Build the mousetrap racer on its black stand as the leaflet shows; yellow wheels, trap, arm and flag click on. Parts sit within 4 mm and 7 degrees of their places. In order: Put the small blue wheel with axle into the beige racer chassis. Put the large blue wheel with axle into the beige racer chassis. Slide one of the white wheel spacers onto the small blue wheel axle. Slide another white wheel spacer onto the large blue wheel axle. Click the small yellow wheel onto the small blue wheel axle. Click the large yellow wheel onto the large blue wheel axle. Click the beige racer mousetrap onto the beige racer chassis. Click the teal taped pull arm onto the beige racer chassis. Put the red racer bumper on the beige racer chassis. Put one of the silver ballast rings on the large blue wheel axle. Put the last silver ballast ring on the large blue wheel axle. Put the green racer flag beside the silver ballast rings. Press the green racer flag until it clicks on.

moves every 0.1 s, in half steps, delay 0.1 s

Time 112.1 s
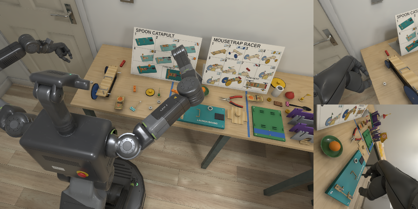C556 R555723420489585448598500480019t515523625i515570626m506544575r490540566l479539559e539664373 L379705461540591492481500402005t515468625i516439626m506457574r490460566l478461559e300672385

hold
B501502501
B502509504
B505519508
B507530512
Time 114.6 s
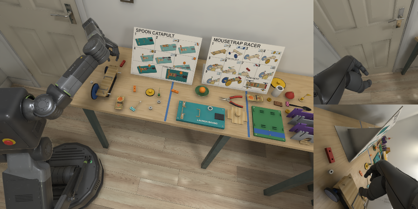C556 R437723480503585447600500506019t515523625i515570626m506544575r490540566l479539559e434664430 L257705475541591503507500400005t515468625i516439626m506457574r490460566l478461559e199672381

hold
hold
hold
hold
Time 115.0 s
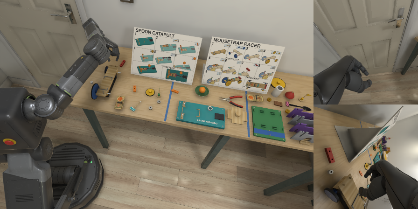C556 R436723480503585447600500506019t515523625i515570626m506544575r490540566l479539559e433664430 L256705475541591503507500400005t515468625i516439626m506457574r490460566l478461559e199672381

R502498501
R502498513
R504500529
R505516544
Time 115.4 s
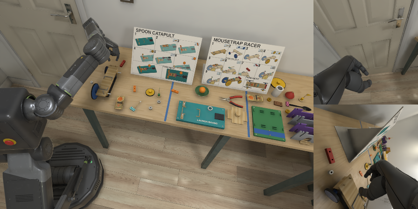C556 R437723481503585447600500506019t515523625i515570626m506544575r490540566l479539559e432664431 L256705475541591503507500400005t515468625i516439626m506457574r490460566l478461559e199672381

R506532549
R504554535
R503564518
R503558505
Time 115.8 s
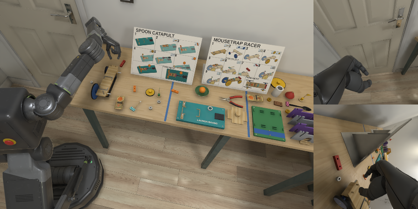C556 R437729490503585447600500506019t515523625i515570626m506544575r490540566l479539559e424671437 L256705475541591503507500400005t515468625i516439626m506457574r490460566l478461559e199672381

R503540503
R502520501
hold
hold
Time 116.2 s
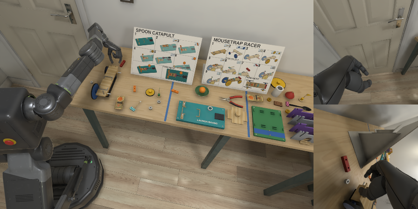C556 R438738491503585447600500506019t515523625i515570626m506544575r490540566l479539559e422677439 L256705475541591503507500400005t515468625i516439626m506457574r490460566l478461559e199672381

hold
R497520500
R493542505
R491560505e473536517
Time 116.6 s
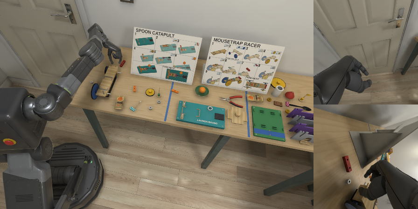C556 R437741491503585447600500506019t515523625i515570626m506544575r490540566l479539559e422677439 L256705475541591503507500400005t515468625i516439626m506457574r490460566l478461559e199672381

R493560505
R496552502
R498540499
R501518498
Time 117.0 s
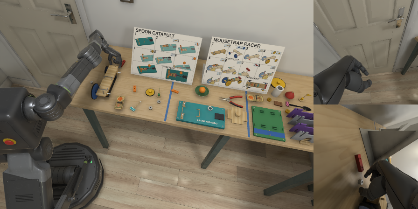C556 R436752493503585447600500506019t515523625i515570626m506544575r490540566l479539559e418684441 L256705475541591503507500400005t515468625i516439626m506457574r490460566l478461559e199672381

R501506498
hold
hold
Rt500507500i500494500
hold
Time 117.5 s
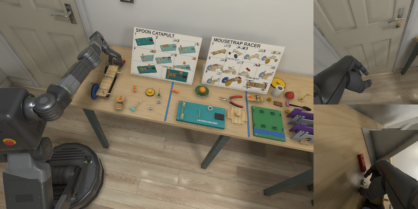C556 R436754493503585447600500506019t515523625i515570626m506544575r490540566l479539559e417686442 L256705475541591503507500400005t515468625i516439626m506457574r490460566l478461559e199672381

hold
Rt501506500i501493500
Rt501506500i501494500
Ri501493500
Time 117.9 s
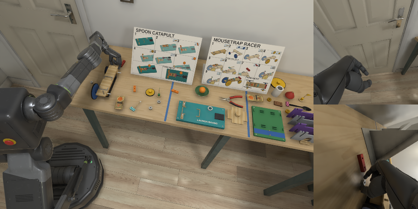C556 R436754493503585447600500506008t515531625i515565626m506543574r490540566l479539559e417686442 L256705475541591503507500400005t515468625i516439626m506457574r490460566l478461559e199672381

R500500497t500506499i501492499
Rt500502499i500495499
Rt500505498i501493497m500500499r500500499
Rt501510497i502489496m501500497r500500497l500500498
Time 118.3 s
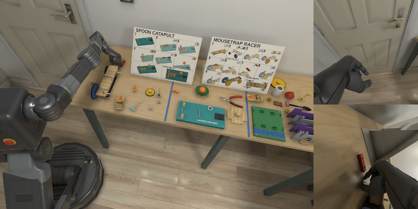C556 R436754493504585447600500506003t515534625i515561626m506543574r490540566l479539559e417686442 L256705475541591503507500400005t515468625i516439626m506457574r490460566l478461559e199672381

Rt501513496i502487496
Rt501510498i501492498m500500497r500500497l501500497
R501490498t501510497i501491497m500500497r500500497
R500472497t502511497i502489497m500500497l501501497
